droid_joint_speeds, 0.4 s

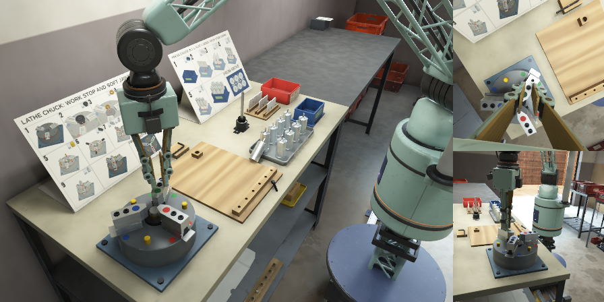R joints -51 45 81 0 55 87, 594 700 158, 0 0 -100, -58 -82 0, 18. Torso joints 92. Base. Camera 94 1133 701, 45 -67 -58, -83 -56 1

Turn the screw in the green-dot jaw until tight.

[0.00, 0.00, 0.00, 0.00, 0.00, -1.53, 0.90, 0.000, 0.000, 0.000, 0.000]
